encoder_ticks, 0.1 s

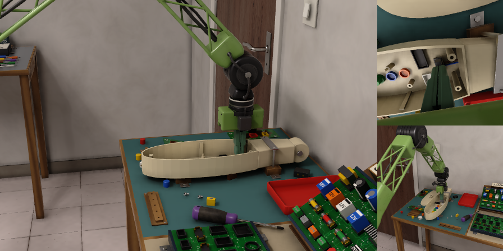R joints 2 49 88 0 43 87, 957 -38 840, 0 0 -100, 100 1 0, 0. Torso joints 594. Base. Camera 583 -1248 1414, 18 92 -36, 98 -19 0
2075,2608,3052,2046,2533,3037,0,594,0,0,2048

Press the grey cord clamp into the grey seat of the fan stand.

2075,2610,3052,2046,2531,3037,0,593,0,0,2048
